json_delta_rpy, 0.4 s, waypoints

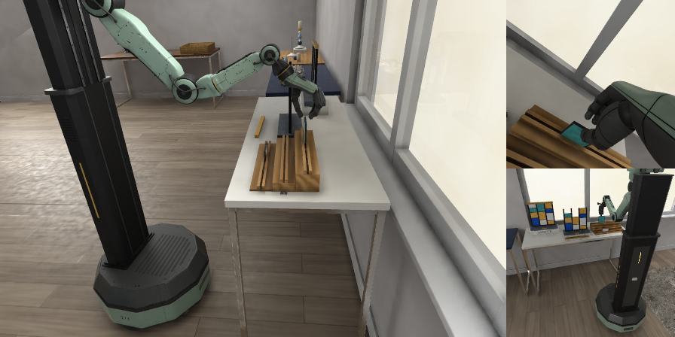R 779 114 994, 4 0 -100, 100 7 4, 20, tips 20 36 148, 27 75 150, 5 76 150, -16 76 145. Base. Camera 876 -1089 1381, -23 86 -46, 97 23 -5

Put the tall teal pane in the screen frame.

{"arm": {"position": {"x": 1.8, "y": -0.8, "z": -26.1}, "grip": 0.11, "thumb": {"thumb_x": 0.0, "thumb_y": 4.0, "thumb_z": 0.0}, "index": {"index_x": 0.0, "index_y": -4.0, "index_z": 0.0}, "middle": {"middle_x": 0.0, "middle_y": -5.2, "middle_z": 0.0}, "ring": {"ring_x": 0.0, "ring_y": -4.0, "ring_z": 0.0}}}
